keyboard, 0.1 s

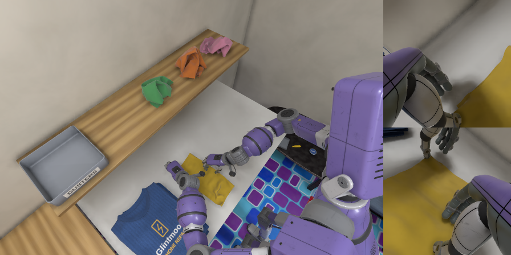R 107 1026 412, -5 99 -10, -91 0 40, 38, tips 15 20 124, 21 73 125, 4 73 125, -13 74 122. L -83 1019 403, -12 98 17, 60 20 -78, 37, tips 15 -21 124, 21 -73 126, 4 -73 125, -12 -73 121. Base. Camera 1826, 0 83 56, 100 0 0

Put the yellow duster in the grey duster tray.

R> a1 f1 s1
